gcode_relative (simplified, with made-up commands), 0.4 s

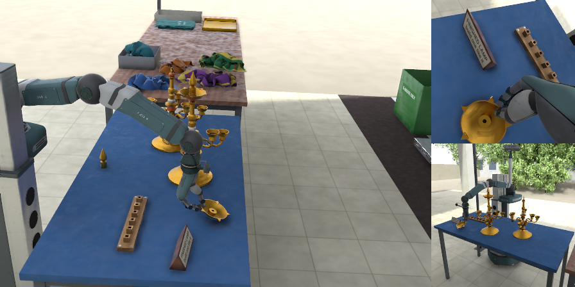R -29 -692 60, 22 -56 -80, -30 74 -60, 0, tips 15 40 124, 21 54 124, 4 52 125. Base. Camera -1385 -850 931, 90 8 -42, 11 -99 4

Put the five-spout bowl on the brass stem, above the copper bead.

G91 G1 X6.2 Y16.8 Z46.1 A-0.5 B0.1 C1.1 S0.0
